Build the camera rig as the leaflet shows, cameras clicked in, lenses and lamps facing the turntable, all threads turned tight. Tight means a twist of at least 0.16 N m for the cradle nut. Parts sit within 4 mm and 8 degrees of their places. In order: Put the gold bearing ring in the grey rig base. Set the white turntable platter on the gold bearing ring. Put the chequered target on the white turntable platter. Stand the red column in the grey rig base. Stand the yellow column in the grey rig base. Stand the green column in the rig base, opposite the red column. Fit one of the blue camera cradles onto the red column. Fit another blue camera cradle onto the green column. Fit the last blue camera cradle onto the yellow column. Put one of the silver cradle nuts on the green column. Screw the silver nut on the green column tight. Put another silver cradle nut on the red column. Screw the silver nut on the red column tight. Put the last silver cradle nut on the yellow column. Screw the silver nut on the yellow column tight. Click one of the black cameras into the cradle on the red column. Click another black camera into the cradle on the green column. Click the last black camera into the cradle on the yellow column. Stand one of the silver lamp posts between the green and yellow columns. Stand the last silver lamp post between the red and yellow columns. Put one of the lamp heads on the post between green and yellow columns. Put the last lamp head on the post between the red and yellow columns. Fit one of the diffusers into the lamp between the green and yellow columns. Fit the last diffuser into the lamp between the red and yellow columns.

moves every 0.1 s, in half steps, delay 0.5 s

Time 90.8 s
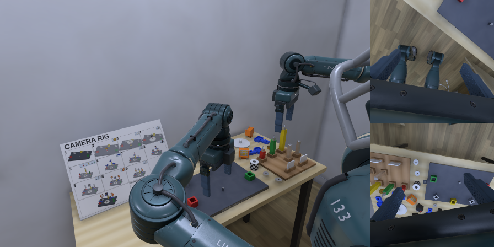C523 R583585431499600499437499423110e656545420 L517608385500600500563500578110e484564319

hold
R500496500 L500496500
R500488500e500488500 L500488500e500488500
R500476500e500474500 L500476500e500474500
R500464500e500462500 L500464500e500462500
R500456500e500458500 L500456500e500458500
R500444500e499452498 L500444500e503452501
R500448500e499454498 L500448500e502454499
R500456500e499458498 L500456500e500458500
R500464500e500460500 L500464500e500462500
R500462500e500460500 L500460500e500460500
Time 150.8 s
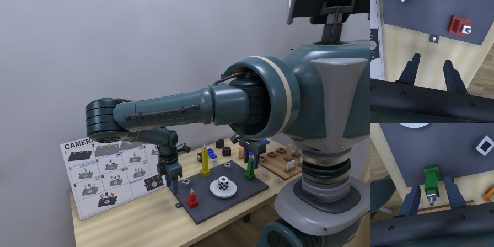C523 R563643455501600500453501588044e617555495 L479641420500600500547500412044e454544363

R504448509500502500500 L534494636509450491500e520510605
R512444521500504500500 L538498636511446491500
R528454549500514500500 L547498635514442492500
R546478578500528500500 L559500627514440492500
R558504601500540500500e599482502 L570500622515438494500e549522590
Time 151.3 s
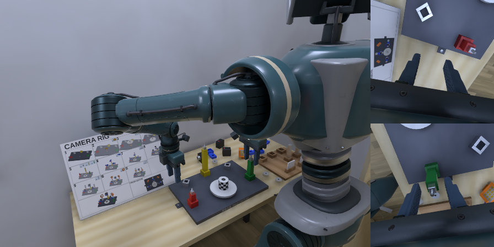C523 R563637455501600500453501588044e618552496 L482636434503600502559500419044e454544373

R565526611500548500500 L580500616517438495500e555516589
R566536615500554500500 L589502607519438498500
R565542613499558498500 L594504598517440499500
R565542613500560500500 L598516592515442500500
R564544610500560500500 L592538584514446502500
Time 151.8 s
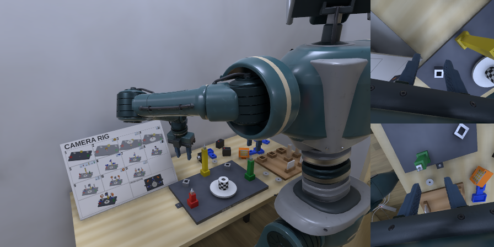C523 R569625464500600500463500593044e630544498 L493635469507599514590500457044e462549399

R565542611500560500500e536510486 L579562570513454505500e611550562
R563542612500560500500e522510490 L552582549511462504500e604556542
R563544612502558499500e512518493 L527580527508474503500
R564546610502554499500e502526495 L509562509505486502500
R559548603502546499500e488530499 L501536502
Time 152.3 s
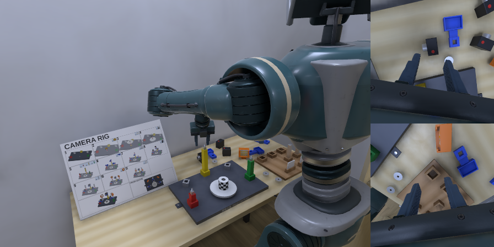C523 R586634494500600499511501599044e653545495 L516636497497596529599500511044e481555422

R550552589502538499500e477532502
R535550565502526499500
R521540537500512500500 L497502499
R507526516
R501512506
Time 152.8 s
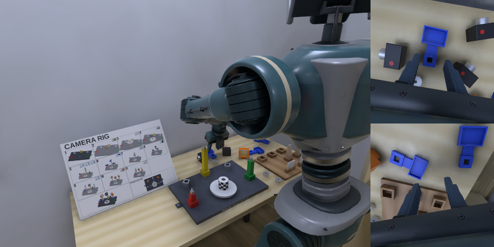C523 R603645523500600499560501580044e658550493 L529653509485593534592500540044e504568432

hold
hold
hold
R500514500502500499500 L499514498
R500526500 L497528499
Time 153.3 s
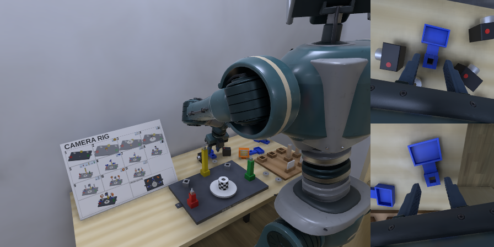C523 R612657538500600499575501566044e652558493 L528655508485593534592500540044e504569432

R502530499502500499500 L499532498
R500524500 L500526500
R500516500 L502516499
R500508500 L500508500
L498502501
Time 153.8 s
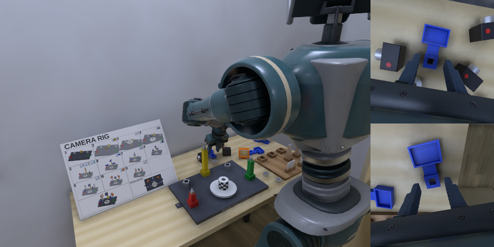C523 R612658538500600499575501566044e652558493 L528656508485593534592500540044e505570432

hold
hold
L500500500500500500460
L500500500500500500460
L500500500500500500460
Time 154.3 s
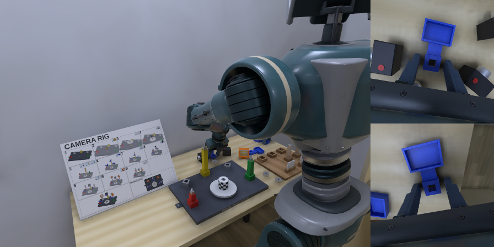C523 R612663538500600500575500566044e650562493 L528662508485593534592500540044e508573431

L500500500500500500467
hold
hold
L500496500
L500490500
L498476501
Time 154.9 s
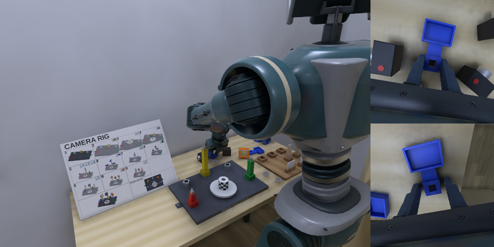C523 R612663538500600500575500566044e650562493 L528662508485593534592500540027e508573431

L500460500
L500434496
L500406489e446440502
L501388478500510500500e432424495
L503380462500526500500e423422484
R500500500 L503392437497538499500e415426466
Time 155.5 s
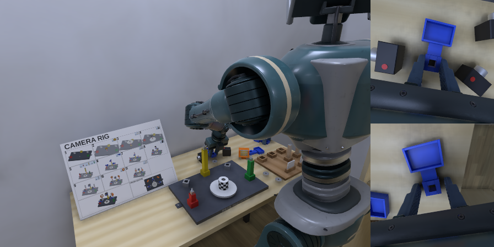C523 R612663538500600500575500566044e650562493 L528658508485593534592500540027e505571431

L502410411498548501500e413432451
L503444387498552501500
L501474373500556500500
L494494367497558499500
L485502367497560499500e431478408
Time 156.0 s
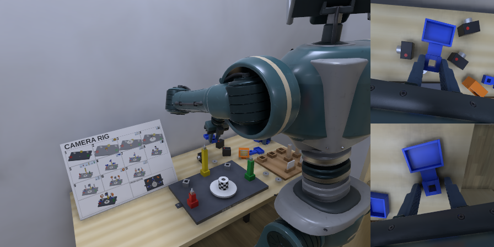C523 R612663538500600500575500566044e650562493 L529633502489592537596500529027e491557430

L472504368497562499500e434470396
L458504370500564500500e441470382
L442504375500562500500e448468368
L430506382498558501500
L423508390497556499500
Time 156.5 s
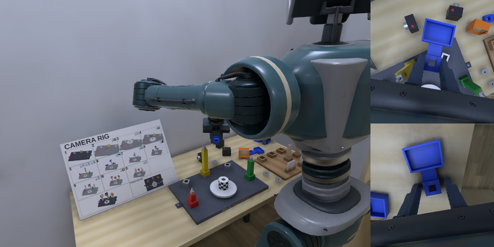C523 R612663538500600500575500566044e650562493 L528622468509593537597501475027e466544407

L422516399499550498500
L426530408500544500500e500512376
L437550423500538500500e508532405
L453556444498528501500e510536443
L474548472e506530478
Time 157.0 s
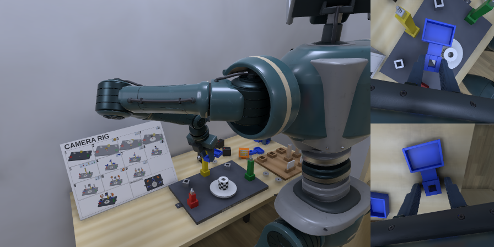C523 R612663538500600500575500566044e650562493 L512623437526593527571501429027e454536373

L491532491e502518499
L499516498
hold
hold
L500500500
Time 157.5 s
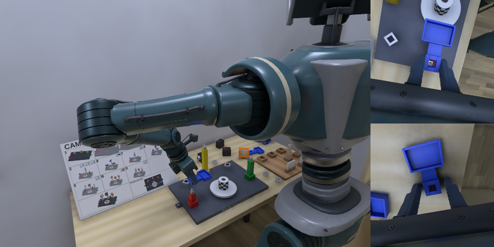C523 R612663538500600500575500566044e650562493 L499634420533593518548500412027e455542352

L500502500
L498508501502502499500
L498514501
L500516500e501512502
L500518500e502516504
L499522498
L500526500
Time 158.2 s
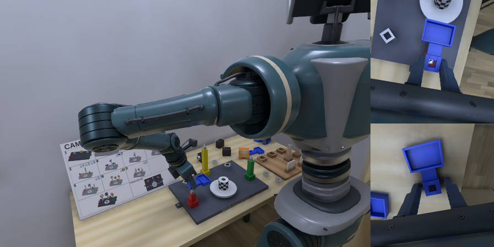C523 R612663538500600500575500566044e650562493 L498636419532593518548500412027e455543353

L500528500
L500524500
hold
hold
R500500500500500500460 L499504498500500500513
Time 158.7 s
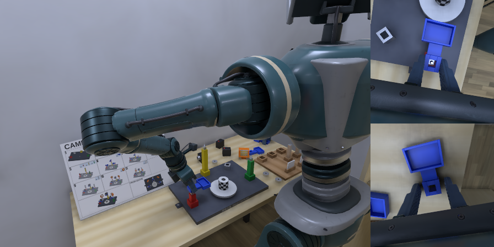C523 R612663538500600500575500566044e650562493 L498641419533593518547501412027e455546354

R500500500500500500460
R500500500500500500460
hold
hold
hold
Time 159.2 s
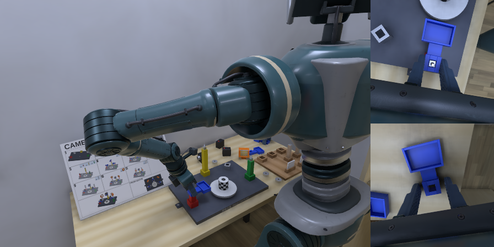C523 R612663538500600500575500566044e650562493 L498645419533593518547501412027e455547356

hold
R500494500 L499494503
R500486500 L499486503
R498468495 L500478500
R494452485500498500500 L499472498498500501500
R477434462500486500500 L489464500497500503500
R460426435498470501500 L477462502495500509500
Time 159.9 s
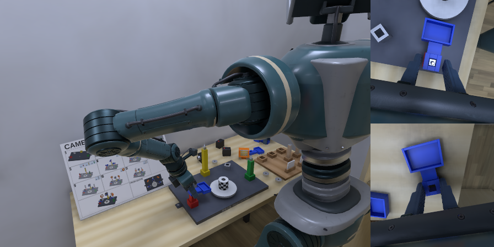C523 R612663538500600500575500566027e650562493 L498645419533593518547501412040e455548356

R447430410498458501500 L452474501488500523500
R440440393500450500500e514460502 L430490505482500534500
R436452386500444500500 L424508505481500537500e494492540
R433458383497440499500 L434522503482500534500e494498546
R430460382497438499500 L455526502487500525500e496504541
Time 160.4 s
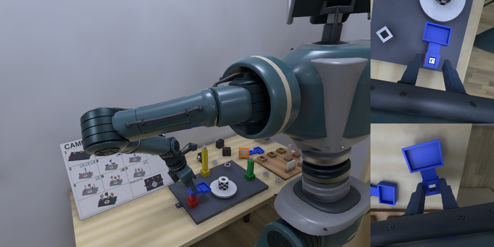C523 R608651533500600501570500571027e657552493 L497638419531594517547500412040e456545352

R433462383498438501500 L480528500493500514500e499508531
R432460381498438501500 L494518501496500506500e499506518
R432460381498440501500
R432462381500442500500
R434464385500446500500
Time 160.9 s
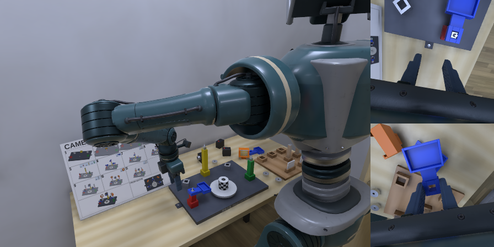C523 R594638508500600500534500594027e657545494 L482637420506600504547501412040e454543358

R436472390498454501500
R444486402498464501500 L500500500
R460504430498478501500
R479516461
R491514484
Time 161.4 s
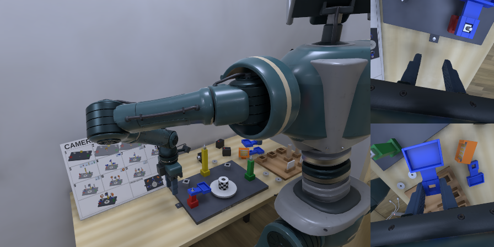C523 R576628477500600500479500598027e641543498 L479641420500600500547500412040e454545363

R498506496500500500500
hold
hold
R498506501
R498514501
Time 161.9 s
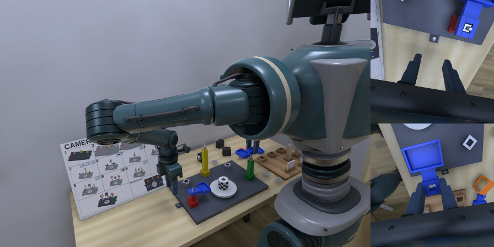C523 R563626455500600499453501588027e620546497 L479641420500600500547500412040e454545363

R500518500502500499500
R500516500
R500520500
R500526500
R500528500
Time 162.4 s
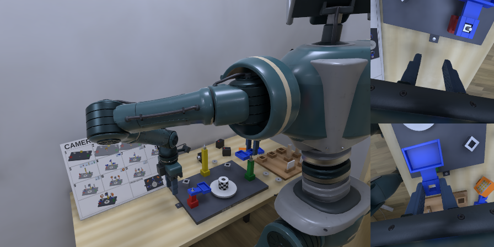C523 R563627455500600499453501588027e620547497 L479641420500600500547500412040e454545363

R500526500e495508498
R500516500
hold
hold
hold
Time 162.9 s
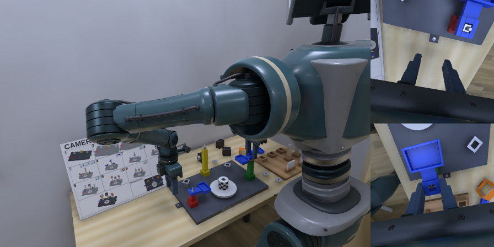C523 R563633455500600500453500588027e619551496 L479641420500600500547500412040e454545363

R500504500500500500517
hold
hold
hold
hold
hold
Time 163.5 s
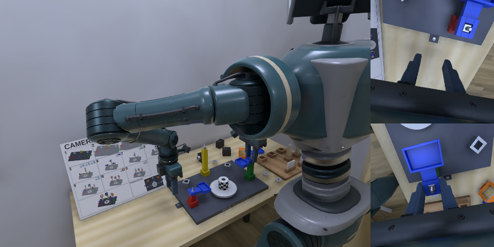C523 R563636455500600500453500588027e618551496 L479641420500600500547500412040e454545363

R501496502
R501490502
R500482500
R500474500
R501464506
R503454516
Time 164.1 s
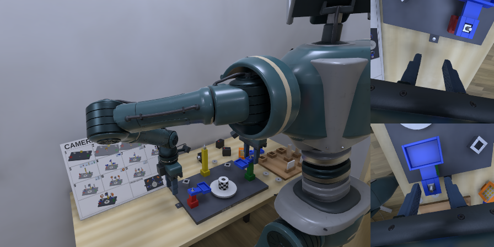C523 R563636455500600500453500588044e618551496 L479641420500600500547500412040e454545363

R511464539500502500500
R522486569500506500500
R530514596500508500500
R535538609500510500500
R535554614500512500500
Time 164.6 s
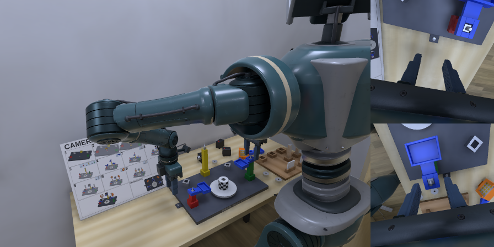C523 R563629456500600500453500588044e620546497 L479641420500600500547500412040e454545363

R534562612500512500500
R534564612500512500500
R534566612500512500500
R530566603500510500500
R525566585500508500500
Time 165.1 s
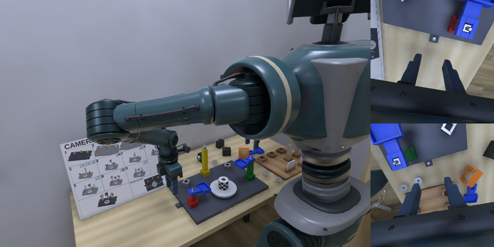C523 R569629474500600500458500591044e633544498 L479641420500600500547500412040e454545363

R519558562
R510542533503502501500e484520498
R504526514
R500510504
hold
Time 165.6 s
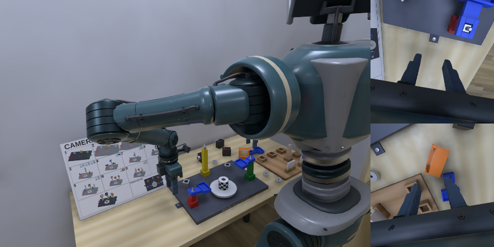C523 R579648506500600499469501595044e641553497 L479641420500600500547500412040e454545363

hold
hold
R500516500499500498500
R501530497
R501534497
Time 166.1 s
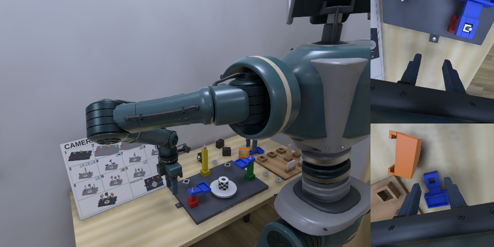C523 R581656512500600500470500595044e639556496 L479641420500600500547500412040e454545363

R500526500
R500518500
R500508500
hold
R500502500
hold
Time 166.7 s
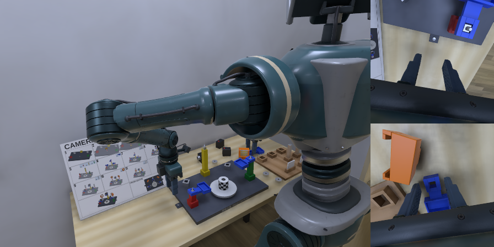C523 R581661512501600499470501595044e637559496 L479641420500600500547500412040e454545363

R500500500
R500498500500500500460
R500500500500500500460
R500500500500500500462
hold
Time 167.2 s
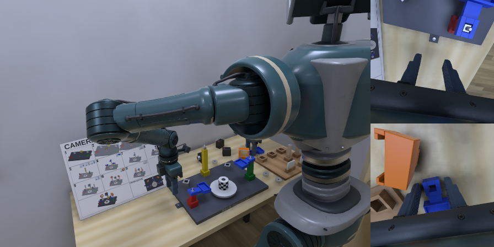C523 R581664512501600499470501595044e636561495 L479641420500600500547500412040e454545363

hold
R500494500
R500484500
R500468500
R500452500
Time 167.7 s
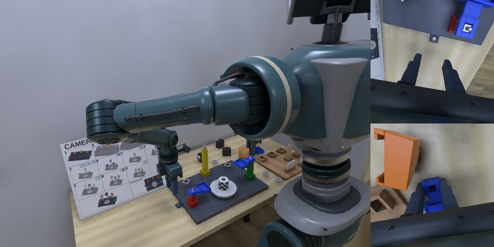C523 R581664512501600499470501595027e636561495 L479641420500600500547500412040e454545363

R498424501
R495400498500504500500
R484384489500520500500
R471382478499536498500e510436507
R450394465499546498500
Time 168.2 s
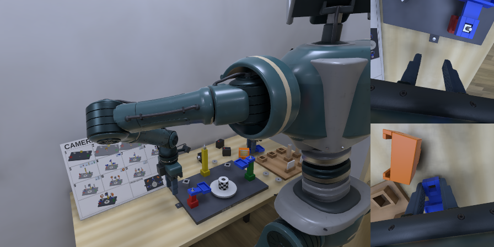C523 R581659512500600500470501595027e637559496 L479641420500600500547500412040e454545363

R429410453499554498500
R411432441500560500500
R401454434500562500500
R396470428500566500500e403490497
R394478429500566500500e397492491
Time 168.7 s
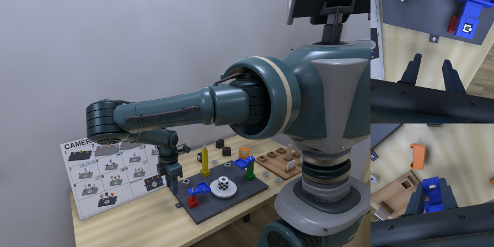C523 R577632509500600500487500599027e643545498 L479641420500600500547500412040e454545363

R395482431501564502500e396496483
R394482429501564502500
R394482429500562500500
R394486429498556501500
R405498435498546501500
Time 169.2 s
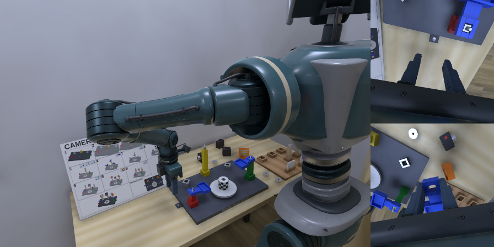C523 R552617492501600499541500591027e625539498 L479641420500600500547500412040e454545363

R421508445501534502500
R448516466501520502500
R472520482
R491514495
hold
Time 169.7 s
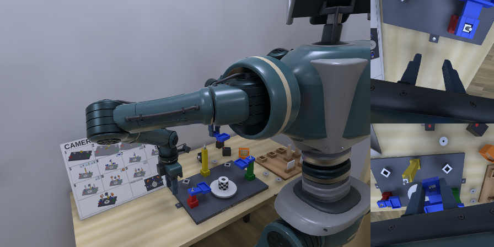C523 R524613473501600498582501557027e598539491 L479641420500600500547500412040e454545363

hold
R500500500
R500502500
R500508500
R500512500499498498500
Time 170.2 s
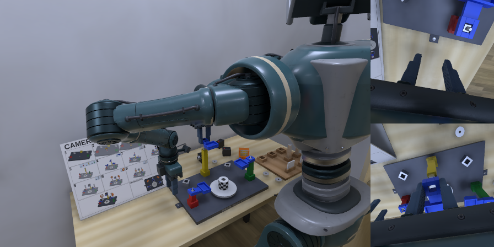C523 R515617467500600498589501546027e585542483 L479641420500600500547500412040e454545363

R500514500
R500516500
R499522498
R501526497
R502528499
R501526502
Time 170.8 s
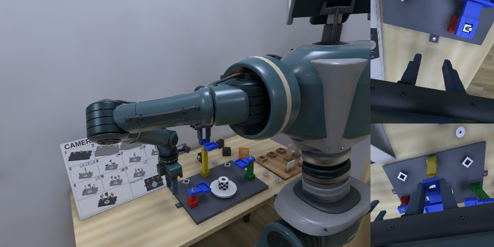C523 R515619467501600498588500547027e585543483 L479641420500600500547500412040e454545363

R500518500
hold
hold
hold
R500504500500500500517
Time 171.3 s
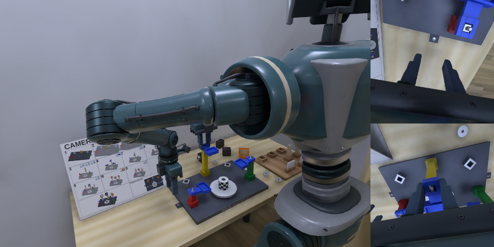C523 R515625467501600498588500547027e585547482 L479641420500600500547500412040e454545363

hold
R500504500
hold
R502498499
R500492500
R500486500
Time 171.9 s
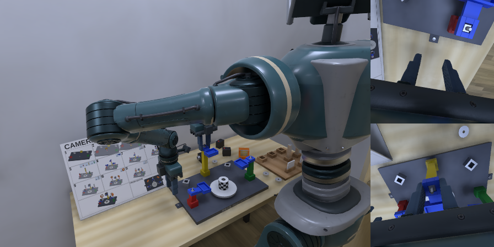C523 R515626467500600498588500547030e584548482 L479641420500600500547500412040e454545363

R500478500
R500468500
R504452500
R515438500500498500500
R543436498499492498500
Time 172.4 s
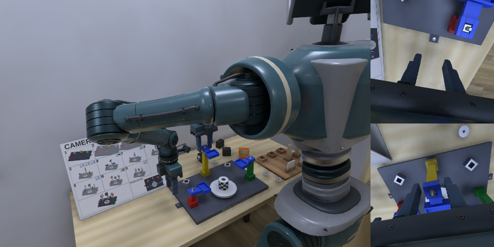C523 R515625467500600498588500547044e585547482 L479641420500600500547500412040e454545363

R571448497499482498500
R601478495500474500500
R619510493500466500500e594480544
R628534493500462500500e596496538 Le499500498
R628546493499458498500e594508530
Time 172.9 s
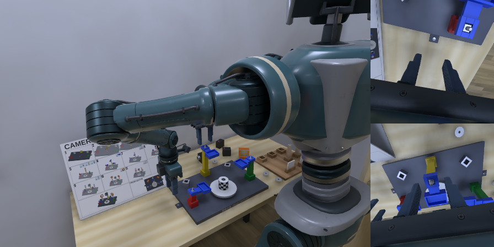C523 R517614466500600498588501548044e589539486 L479641420500600500547500412040e454545363

R628552492499456498500
R623558491499456498500
R615564493500456500500
R606578492500456500500
R589596493500458500500e552540499
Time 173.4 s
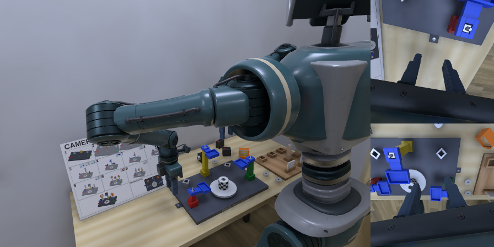C523 R545613465500600499571500571044e613536496 L479641420500600500547500412040e454545362

R568608496500464500500e541562493
R547610497499470498500e528574490
R528598499500476500500e520576485
R513574501500486500500e513562485
R504546500500494500500e508542488
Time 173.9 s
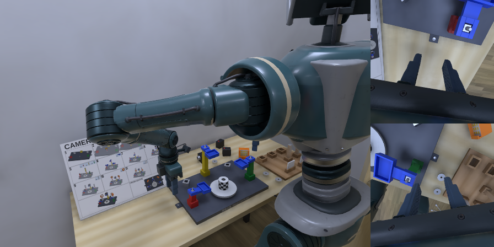C523 R573628464500600500541500591044e631541499 L479641420500600500547500412040e454545362

R501520502
R498506501
hold
hold
R500512500
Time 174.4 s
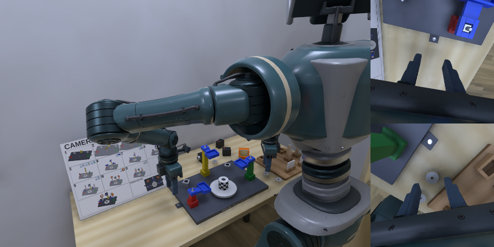C523 R585654463501600500517500599044e638558496 L479641420500600500547500412040e454545363

R499526498500502500500
R501530497
R500522500
R500514500
R500508500
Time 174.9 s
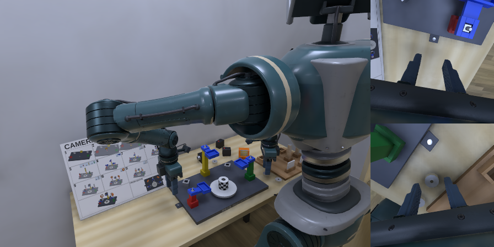C523 R585657463501600500516500599044e638561495 L479641420500600500547500412040e454545363

hold
hold
hold
R500500500500500500460
R500500500500500500460
